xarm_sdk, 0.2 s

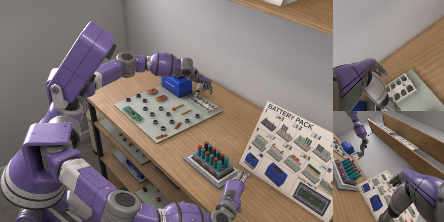R 657 -246 151, 56 48 -68, 21 71 68, 96, tips 15 -12 123, 21 106 124, 4 106 125, -13 107 122. L 651 490 84, -1 -1 -100, -85 -52 1, 61, tips 15 5 125, 15 -99 125, 6 -44 74, -10 -40 66. Base. Camera 367 -1087 1105, 4 82 -57, 100 -8 -3
right.set_servo_cartesian([656.6, -245.9, 150.8, 135.0, 17.1, 147.0])
right.set_gripper_position(850)
right.move_thumb(15.0, -12.1, 123.1)
right.move_index(21.1, 105.7, 124.2)
right.move_middle(4.0, 106.4, 125.3)
right.move_ring(-12.5, 106.8, 121.6)
left.set_servo_cartesian([651.0, 489.9, 83.9, 179.3, -0.2, -58.7])
left.set_gripper_position(542)
left.move_thumb(14.7, 5.1, 124.7)
left.move_index(14.9, -98.7, 125.5)
left.move_middle(6.1, -43.6, 74.0)
left.move_ring(-9.7, -40.3, 65.9)
base.move(0.0, 0.0, 0.0)

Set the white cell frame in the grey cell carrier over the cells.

right.set_servo_cartesian([656.7, -246.0, 151.2, 134.9, 17.1, 146.9])
right.move_thumb(14.9, -12.0, 123.1)
right.move_index(21.1, 105.6, 124.3)
right.move_middle(3.9, 106.3, 125.3)
right.move_ring(-12.6, 106.7, 121.6)
left.set_servo_cartesian([652.3, 517.3, 65.6, 180.1, -0.1, -58.6])
left.set_gripper_position(538)
left.move_thumb(14.8, 5.1, 124.7)
left.move_index(15.0, -98.6, 125.5)
left.move_ring(-9.7, -40.3, 65.2)
base.move(-0.1, 0.1, 0.0)
